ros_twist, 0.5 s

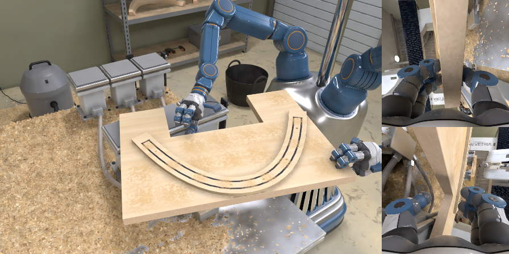R 666 19 225, 73 56 -40, 38 15 91, 47, tips 0 -35 116, 15 34 117, -15 34 117. L 409 402 239, 91 -38 -14, -13 5 -99, 19, tips 0 28 117, 15 -14 114, -15 -14 114. Camera 1101 742 855, -42 -68 -60, -85 53 1

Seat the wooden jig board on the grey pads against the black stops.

right_twist: {linear: {x: 0.057, y: 0.058, z: -0.024}, angular: {x: 0.02, y: -0.01, z: -0.01}}
right_gripper: {position: 0.045}
right_thumb: {thumb_x: 0.000, thumb_y: 0.002, thumb_z: 0.001}
right_index: {index_x: -0.001, index_y: -0.005, index_z: 0.000}
right_middle: {middle_x: -0.001, middle_y: -0.003, middle_z: 0.000}
left_twist: {linear: {x: 0.000, y: 0.000, z: 0.000}, angular: {x: 0.00, y: 0.00, z: 0.00}}
left_gripper: {position: 0.004}
left_thumb: {thumb_x: 0.000, thumb_y: 0.000, thumb_z: 0.000}
left_index: {index_x: 0.000, index_y: 0.000, index_z: 0.000}
left_middle: {middle_x: 0.000, middle_y: 0.000, middle_z: 0.000}
